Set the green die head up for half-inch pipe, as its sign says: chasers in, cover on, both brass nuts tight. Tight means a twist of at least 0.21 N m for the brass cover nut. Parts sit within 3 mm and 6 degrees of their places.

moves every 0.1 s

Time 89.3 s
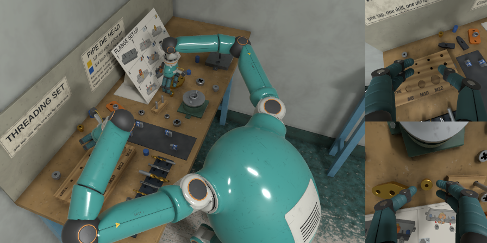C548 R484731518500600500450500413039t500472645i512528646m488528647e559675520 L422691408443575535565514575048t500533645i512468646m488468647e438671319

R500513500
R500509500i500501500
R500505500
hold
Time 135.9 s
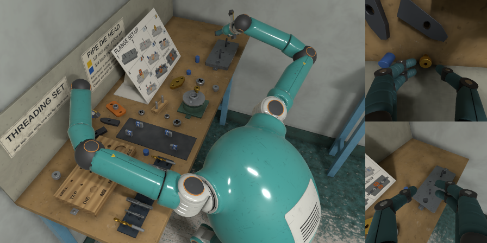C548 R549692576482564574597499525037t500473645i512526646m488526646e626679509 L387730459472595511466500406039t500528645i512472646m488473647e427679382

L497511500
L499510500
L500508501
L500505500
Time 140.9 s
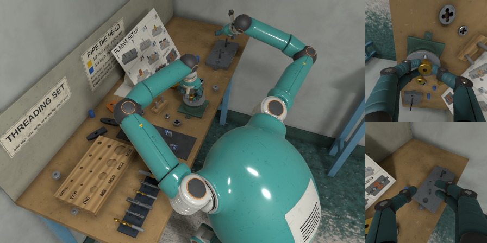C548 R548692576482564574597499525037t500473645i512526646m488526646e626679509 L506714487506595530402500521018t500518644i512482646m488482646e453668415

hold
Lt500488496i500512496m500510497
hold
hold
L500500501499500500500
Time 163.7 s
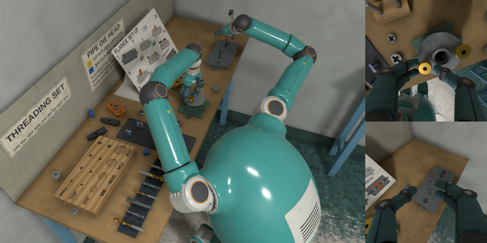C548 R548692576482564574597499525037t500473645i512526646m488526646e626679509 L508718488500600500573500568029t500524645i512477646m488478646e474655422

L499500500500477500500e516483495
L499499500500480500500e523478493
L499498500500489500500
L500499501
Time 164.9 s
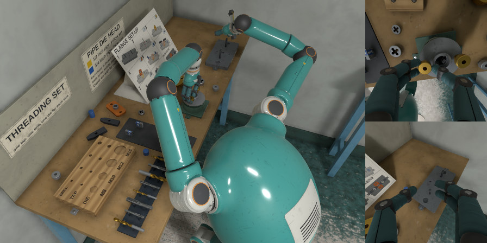C548 R549692576482564574597499525037t500473645i512526646m488526646e626679509 L508718488500600499558500581022t500519646i512481647m488479647e480649420

L501501500500534500500t500493497i500505498m500508498
L501501499500547500500
L501500499500554500500t500493497i500507497e484519506
L501500499500556500500t500492497i500508497m500507498
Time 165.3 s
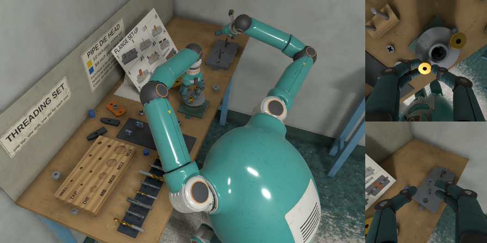C548 R549692576482564574597499525037t500473645i512526646m488526646e626679509 L508718488500600500595500530019t500518645i512482646m488481647e473656422

L501501499500555500500t500491497m500508498
L501500499500555501500
L500500499500556501500e495509503
L500501499500556500500
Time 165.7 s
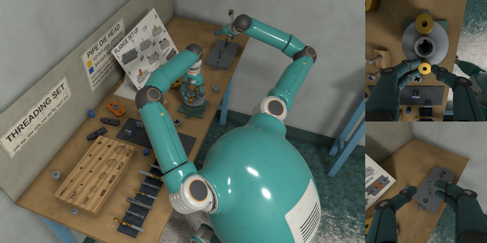C548 R548692576482564574597499525037t500473645i512526646m488526646e626679509 L508718488499600500586501450019t500518645i512482646m488482647e470662424

L500501499499555500500
L500500500499555500500t500491496i500508497m500508497e497509503
L500501500500555500500t500490496i500509497m500509497
L500501500500556500500t500488496i500510497m500510497
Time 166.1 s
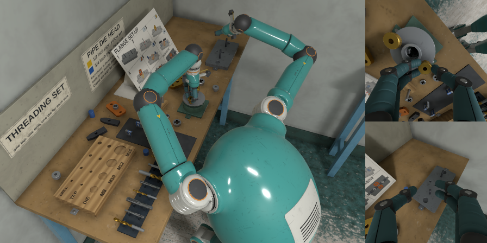C548 R548692576482564574597499525037t500473645i512526646m488526646e626679509 L507718487500600500522500402019t500518645i512482646m488482646e467666425

L500500500500556500500t500486494i500511496m500511496e499503501
L500500501500556500500
L500500501500556500500e499505502
L500501501500555500500i500510497
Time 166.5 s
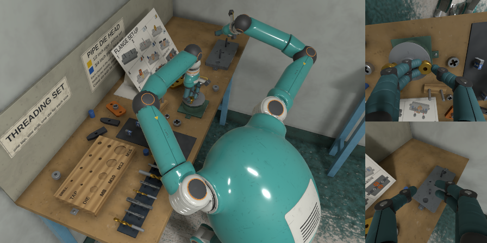C548 R548692576482564574597499525037t500473645i512526646m488526646e626679509 L507718487500600500442500419018t500518645i512483646m488482646e466669425

L501501501500555501500
L501500501500556501500e500507503
L501500502500556500500
L501501502500555500500
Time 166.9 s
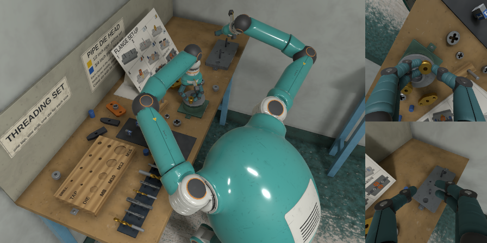C548 R548692576482564574597498525037t500473645i512526646m488526646e626679509 L506718488500600501401500488018t500518645i512483646m488483646e466672426

L502501502500555500500e501506503
L502500502500556500500
L502500502500556500500
L503501501500556500500e502503503
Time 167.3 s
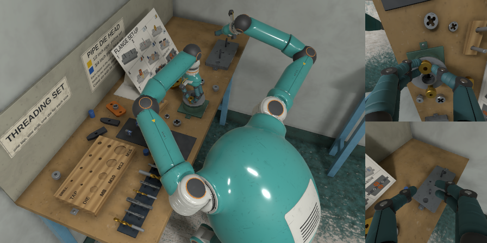C548 R548692576482564574597498525037t500473645i512526646m488526646e626679509 L506718488501600500424500565018t500518645i512483646m488483646e466675427

L503501501500556501500
L503501501500556501500
L503501501500556500500
L503500501500552500500e501503501
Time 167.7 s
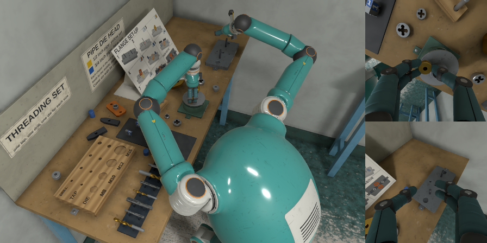C548 R548692576482564574597499525037t500473645i512526646m488526646e626679509 L507718488500600500497500600018t500518644i512483646m488483646e466678428

L503500500500532500500
L503501500500512500500
hold
hold
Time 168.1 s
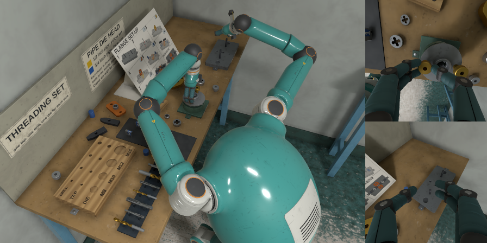C548 R548692576482564574597498525037t500473645i512526646m488526646e626679509 L507718488500600500527500596018t500518644i512483646m488482646e466678428

Lt500490496i500508497m500507498
L503500500500497499500t500496499i500503499m500503499
L503500500500491499500t500501500i500499500m500499500
L502501500500481500500t500502500i500498500m500498500
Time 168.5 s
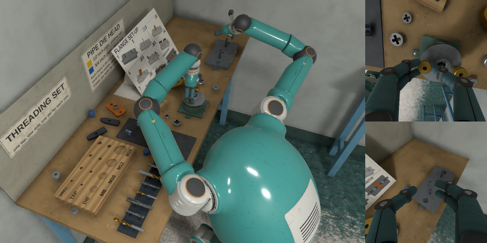C548 R548692576482564574597498525037t500473645i512526646m488526646e626679509 L507718488501600500518500598021t500519645i512481646m488481646e466678428

L502501500500465500500t500503500i500497500m500498500
L501500500500451500500m500498500e500495498
L499500500500445500500
L498500500500444500500
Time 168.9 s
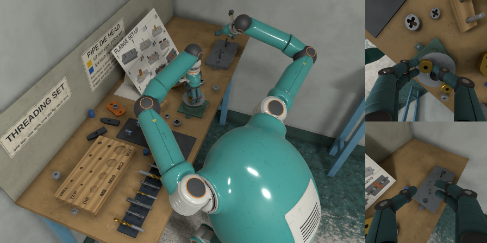C548 R549692576482564574597499525037t500473645i512526646m488526646e626679509 L507718488500600500448500586026t500521645i512479646m488479646e466676428

L498500499500444499500e498494497
L499500499501444500500
L499500499500445500500
L500500499500445499500e500493498
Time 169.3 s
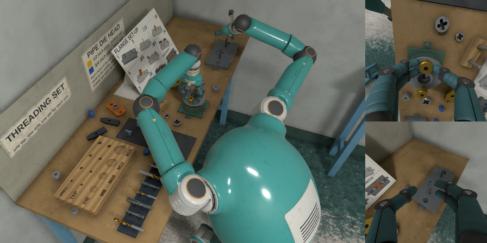C548 R548692576482564574597499525037t500473645i512526646m488526646e626679509 L507718488500600500402500519026t500522645i512479646m488479646e466674427

L500500499500444500500
L500499499500444500500
L501500499500444500500e501493497
L500500499500444500500
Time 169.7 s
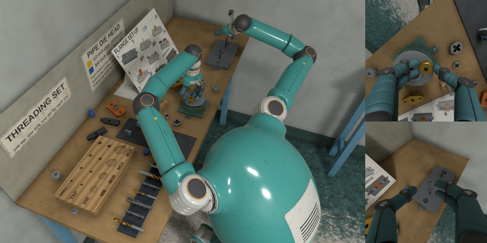C548 R548692576482564574597499525037t500473645i512526646m488526646e626679509 L507718488499600500420499440026t500522645i512479646m488479646e466671426

L501500499500444500500e502491497
L500500500501444499500i500499500
L501499500501445499500t500501500m500499500e503490498
L501500500500445500500
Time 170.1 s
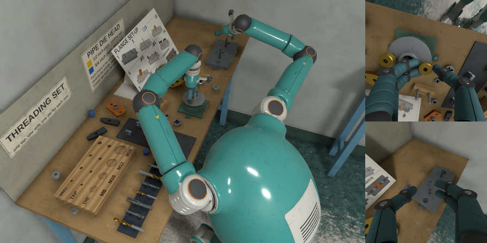C548 R548692576482564574597498525037t500473645i512526646m488526646e626679509 L507718487500600500491500400027t500522645i512478646m488478646e467667425

L501500500500444500500e505490498
L501500500500444499500t500501500m500499500
L500499501500444500500e505490497
L500500501500444500500t500501501
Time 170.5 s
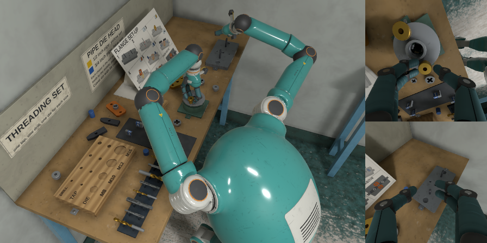C548 R548692576482564574597499525037t500473645i512526646m488526646e626679509 L508718488500600500568500427029t500523645i512478646m488477646e469663424

L501500501500445500500e507489497
L500500501500445500500i500499500
L500499501501444500500
L500500501501444499500e506489497
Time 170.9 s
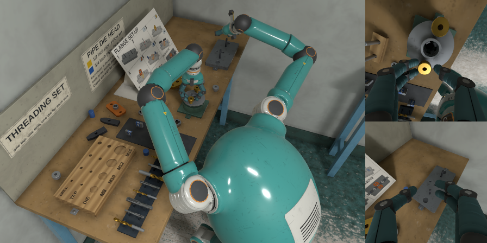C548 R548692576482564574597499525037t500473645i512526646m488526646e626679509 L508718488500600500600500501030t500524646i512477646m488477646e472659423

L499500501500444499500
L499500501500447500500
L500500501500457500500e507491497
L500500500500469500500
